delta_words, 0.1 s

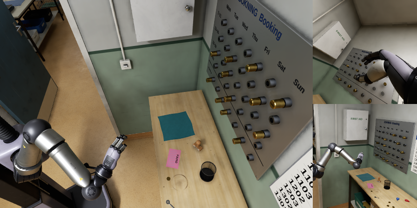R -189 672 399, 39 35 85, 38 -90 20, 40, tips 13 13 104, 20 66 105, 5 66 105, -8 34 56. Base. Camera 1994, -6 75 66, 100 7 0

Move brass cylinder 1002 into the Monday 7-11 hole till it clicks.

R right 3 down 25 away 40 tipaway 4 cw 2 tipright 9 open 1t500500500i500500500m500500500r500499500
